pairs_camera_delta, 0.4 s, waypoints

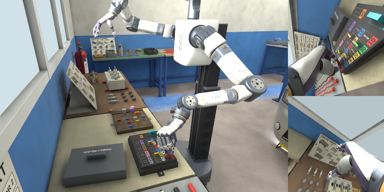R -240 -375 1114, 0 92 39, -98 8 -17, 96, tips 15 -12 123, 21 106 124, 4 106 125, -13 107 122, -28 104 102. L 98 229 715, 10 99 -9, 95 -6 32, 5, tips 17 -33 124, 18 -61 126, 6 -45 62, -10 -43 56, -22 -42 51. Base. Camera 1352, 0 -92 -39

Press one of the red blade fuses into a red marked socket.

R: position x=+0 y=+0 z=+0 thumb thumb_x=+0 thumb_y=+0 thumb_z=+0 | L: position x=+1 y=+3 z=+2 rotation rx=+0.1 ry=+0.0 rz=-0.1 grip=-5 thumb thumb_x=+7 thumb_y=-41 thumb_z=-23 index index_x=+7 index_y=+41 index_z=-25 middle middle_x=+0 middle_y=+0 middle_z=+1 ring ring_x=+0 ring_y=+0 ring_z=+1 little little_x=+0 little_y=+0 little_z=+0 | base forward=+0 left=+1 turn_left=+0.0
